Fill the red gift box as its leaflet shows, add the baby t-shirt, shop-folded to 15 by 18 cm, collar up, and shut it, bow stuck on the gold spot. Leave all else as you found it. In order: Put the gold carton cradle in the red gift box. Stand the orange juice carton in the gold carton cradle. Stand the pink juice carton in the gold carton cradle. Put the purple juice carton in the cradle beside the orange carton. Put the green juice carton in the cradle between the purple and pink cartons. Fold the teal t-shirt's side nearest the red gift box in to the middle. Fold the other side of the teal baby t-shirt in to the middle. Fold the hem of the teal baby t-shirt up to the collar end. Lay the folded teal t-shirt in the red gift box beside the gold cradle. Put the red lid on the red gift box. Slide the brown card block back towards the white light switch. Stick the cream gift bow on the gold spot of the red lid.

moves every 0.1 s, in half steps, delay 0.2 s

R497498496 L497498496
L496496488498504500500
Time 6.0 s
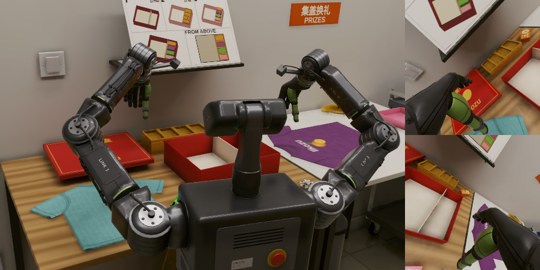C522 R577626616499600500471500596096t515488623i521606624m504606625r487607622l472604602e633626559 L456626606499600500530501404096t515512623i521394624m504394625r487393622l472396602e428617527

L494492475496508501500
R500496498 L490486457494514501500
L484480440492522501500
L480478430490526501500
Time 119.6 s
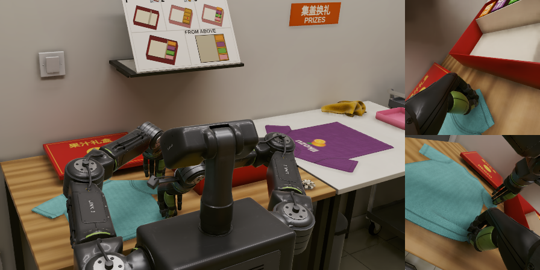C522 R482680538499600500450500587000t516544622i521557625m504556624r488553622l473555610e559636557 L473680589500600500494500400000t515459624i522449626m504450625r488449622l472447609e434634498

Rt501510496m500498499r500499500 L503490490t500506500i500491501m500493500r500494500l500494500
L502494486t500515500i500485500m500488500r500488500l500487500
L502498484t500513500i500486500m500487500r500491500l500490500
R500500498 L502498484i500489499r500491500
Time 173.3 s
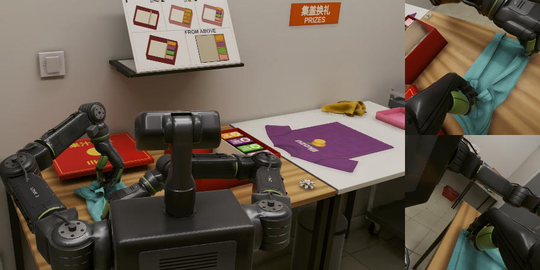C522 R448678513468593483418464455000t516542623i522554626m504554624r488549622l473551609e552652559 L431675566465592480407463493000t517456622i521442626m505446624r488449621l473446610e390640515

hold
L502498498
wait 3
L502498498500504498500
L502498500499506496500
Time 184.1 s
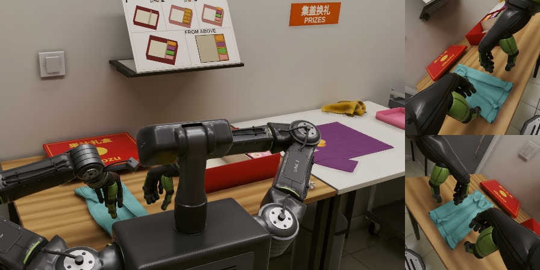C522 R473665528489599491419496558033t514523624i521571625m504571625r487572622l472573609e570623546 L448665515514599504501504400034t515477624i521429625m504429625r487428621l473426610e376634449

hold
hold
hold
hold
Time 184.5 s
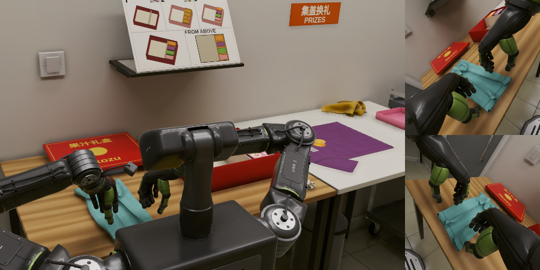C522 R472666526489599490418497556033t514523624i521571625m504571625r487572622l472573609e569623546 L447666513514599504504503400034t515477624i521429625m504429625r487428621l473426610e376634447

R501500496 L504502497
R501506496 L506506499
R499512496 L506512501
R499514496 L508516501
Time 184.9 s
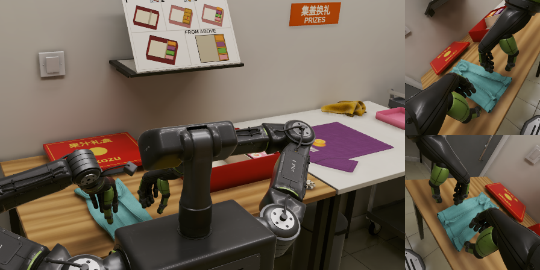C522 R472666526489599490418497556033t514523624i521571625m504571625r487572622l472573609e569623546 L447666513514599504503503400034t515477624i521429625m504429625r487428621l473426610e376634447

R499514496 L510518501
R501514496 L510518501
R501516494 L510518501
R501514494i500499500r500499500 L510518501
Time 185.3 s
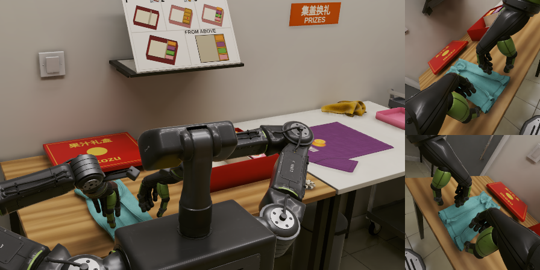C522 R472669526489599490418497556033t514523624i521571625m504571625r487572622l472573609e568624547 L449670513514599504503503400034t515477624i521429625m504429625r487428621l473426610e377635449

R499514494 L508516501500500502500
R499516496 L506516501
R500518498 L504520499
R500518498 L502520500
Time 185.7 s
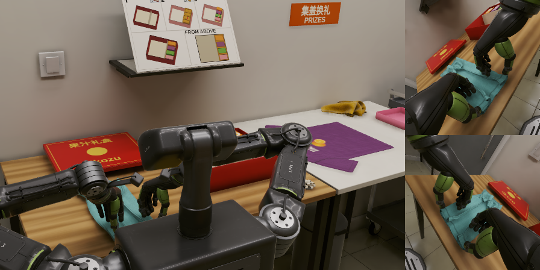C522 R472673525489599490418497556033t514523624i521571625m504571625r487571622l472573609e567626548 L451674514513599504503503400034t515477624i521429625m504429625r487428621l473426610e377637452

R500518498 L502520500
R500518498 L502518500
R502514498 L502516498
R502510498 L500510498
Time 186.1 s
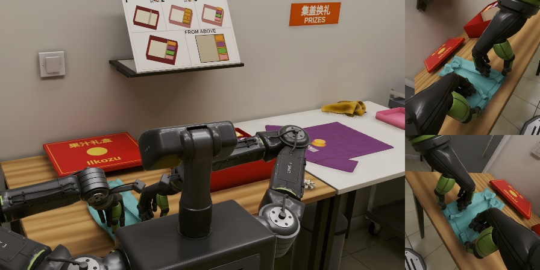C522 R472677525489599490418497557033t514523624i521570625m504571625r487571622l472573609e567628549 L451679514513599504503503400034t515477624i521429625m504429625r487428621l473426610e377640452

L500504498
hold
R500500498t501500500m501500500
hold
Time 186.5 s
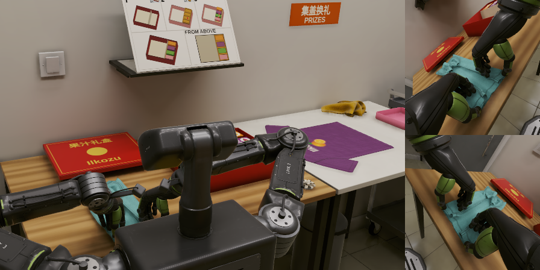C522 R472679525489599490418497556033t515523624i521570625m504571625r487571622l472573609e567629549 L451681514513599504503504400033t515477624i521429625m504429625r487428621l473426610e377641452

Lm501500500
Rr500501500
R500502498t500499501
hold
Lt500501500r500500501
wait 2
R502502500m499501501r500499500 L500502498m499499500
Rt500502500r500495500l500496500 Lm499500500r500503500l500504500
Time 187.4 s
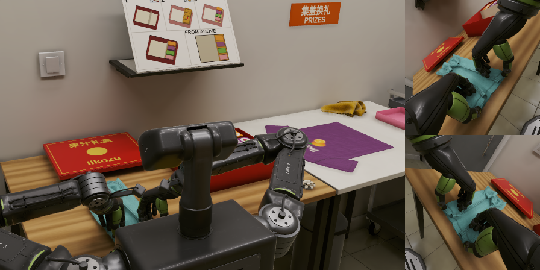C522 R471679525489599491418496557032t515523625i521570625m504570625r488572622l472573609e566629549 L451681514513599504503504400034t515477624i521429625m504429625r487429622l473426610e377641452

Rt500507499i500497500m500499500r500494500l500494500 Lt500494499i500503499m500502499r500506499l500506500
Rt501512497i500495499m500498499 L500502500t501487497i500507498m500504499
Rt501513497i500494499m500497499r500496500 Lt501483496i500509498m500504499
Rt500506498l501498500 Lm500504500
Rt500503500 L502500498t501492498i499505500m500504500r500502500l500502500
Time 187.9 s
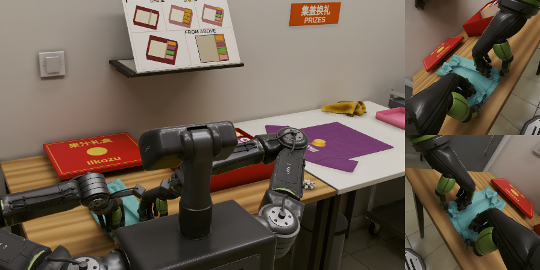C522 R472680525489599491418496556022t516531623i521567625m504569624r488567622l472568609e567629549 L451681514513599504503504400022t516469623i521434624m504431624r487434621l472432610e377641452

Rt500505499i500496499m500497500r500498500l500498500 L502500498t500496499i499504500m500504500r500503500l500503500
Rt500504499i500497499 Lt500498500m500504500r500504500l500504500
R500500498t500506498i500496499m500497500r500498500l500498500 Lt500498500i500503500l500504500
Rt500506498i500496499m500497500r500498500 Lt500497500i500503500m500503500r500503500
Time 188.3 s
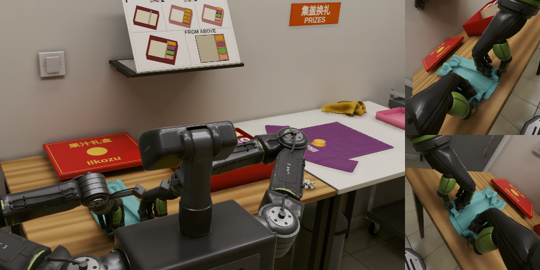C522 R471680525489599491418496556012t516538622i521563624m504566624r488564622l472566609e567629549 L451681514513599504503504400007t516460620i520440624m504435624r487436621l472434610e377641452

Ri500497500 Lt500499501i500502500r500503500l500503500
Rt500504499i500497500m500498500r500498500l500498500 Lt500498500i500502499m500503500r500503500
Rt500504499m500497500r500498500 Lt500497499i500503499m500503499r500503500l500503500
Rt500504499i500496499r500498500l500498500 Lt500496499i500504499m500504500
Rt500505499m500497500r500498500l500498500 Lt500494498i500504499m500504499
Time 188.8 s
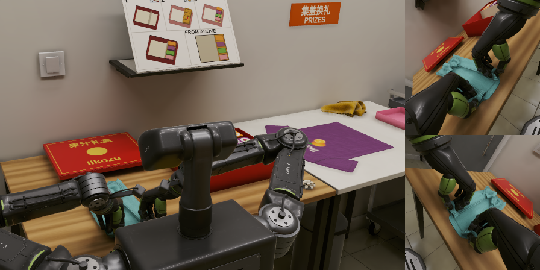C522 R471680525489599491418496556003t516543620i521559624m504563624r488561622l472563609e566629549 L451681514513599504503504400004t516459621i520441624m504439624r487441621l472440610e377641453

Rr500498500 L500500500t500494498i500505499r500501500
Ri499495499m500497499l500498500 Lt500493498i500505499r500502500l500501500
Rt501506498r500498500 Lm500503500
Lt500493498i500506499r500502500l500502500
R500500500m500497500r500498500l500499500 Lt500492497i500507498
Lm500504499r500502500l500502500
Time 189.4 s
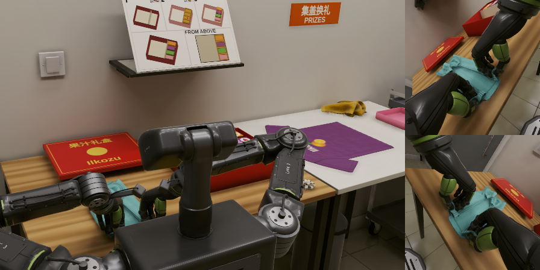C522 R471680525489599491418496556002t516544621i521559624m504562624r488559622l472560609e566629549 L451681514513599504503503400001t516458622i521442624m504441624r487443621l472441610e377641453

Ri500494498 Lt501491497i500507497r500502500
Rt501507497m500497499l500499500
Rr500499500 Ll500501500
Lr500501500
Li499508497
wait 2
R500490500 L500490500
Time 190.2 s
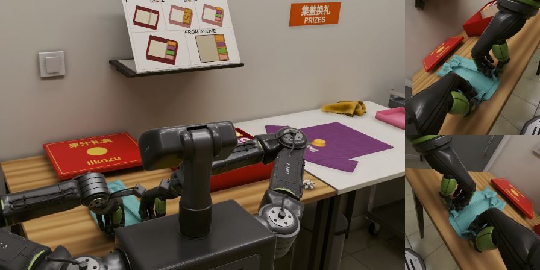C522 R471680525489599490418496556001t516544621i521559624m504561624r488557622l472558609e566629549 L451681514513599504503504400000t517457622i521442625m504443624r487446622l472444610e377641453

R500478502 L500478500
R499470504e501480492 L499470504
R497470505 L497468506
R495470507 L497468506500500498500m500502500
R493470511498500500500 L495470509498500498500
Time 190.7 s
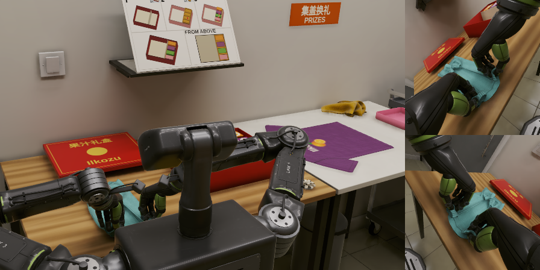C522 R471676525489599490418497557001t516544621i521559624m504560624r488557622l472558609e567627548 L451677515513599504503503400000t516457622i521442625m504444624r487446622l472444610e377639453

R492470515498500498500 L492470513t500491497r500501500e504480499
R490472516498500498500 L492472515498500498500i499509498l500501500
R490472518498500498500 L490472518
R489474520498500498500 L489472520498500498500i499510497m501503499r500501500
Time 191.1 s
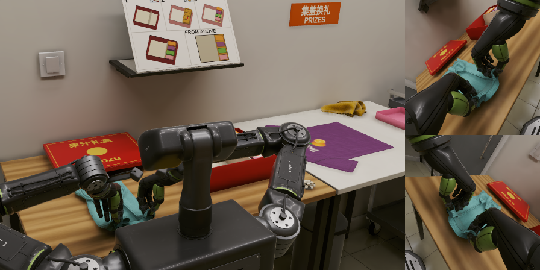C522 R470670528490599489418498557001t516544621i521559624m504560624r488557622l472558609e567625547 L450671517514599503503502400000t516457622i521442625m504445624r487446622l472444610e378636453

R487474522498500498500 L489474522498500498500t501490496i500510497r500501500l501502500
R487476524496500499500 L487476522496500499500t501489496
R487476526 L485476524496500499500m500503499r500501500
R485478526498500498500 L485476526498500498500r500501500
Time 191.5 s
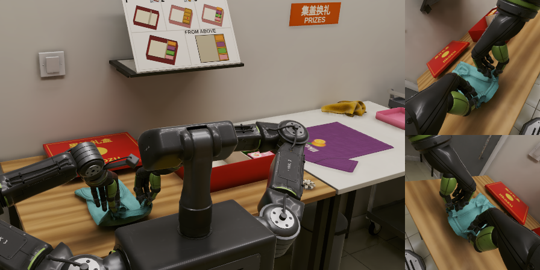C522 R467665532491599487417500556001t516544621i521559624m504560624r488557622l472558609e565623547 L447666522516599501504500400000t516457622i521442625m504445624r487448622l472446610e379634453

R484478529496500499500 L485478526497500496500i499510496
R482480531496500499500 L484480529495500497500t500488495i499511496r500501500l500501500
R482482531495500497500 L482482531m500503499
R482484531495500497500e480492501 L482484533496500499500
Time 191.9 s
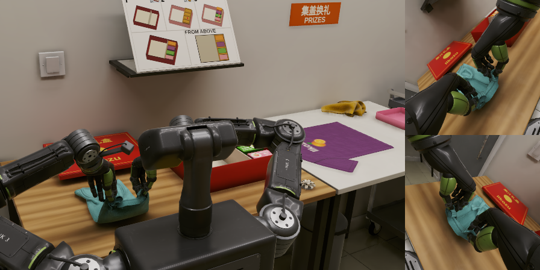C522 R463660539492598484417503556001t516544621i521559624m504560624r488557622l472558609e562623548 L443661529518598497504497400000t517457623i522443626m504446624r487449622l473447610e380633456

R482486533496502499500 L482484533495500497500
R480488533498502498500 L482486533495500497500
R481490535496500499500 L482490533496500499500
R481490535495500497500 L480492533496500499500
